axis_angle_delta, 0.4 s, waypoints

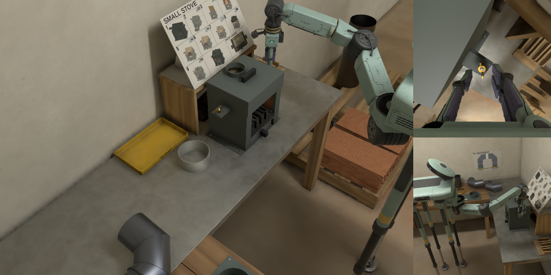R 797 -131 262, 0 0 -100, 55 -84 0, 40. Base. Camera 20 1135 1266, 48 -52 -71, -76 -65 -4

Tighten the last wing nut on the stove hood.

position: 0.0 0.0 0.0; rotation: 0.00 0.01 1.00 55.2
base: 0.0 0.0 0.0
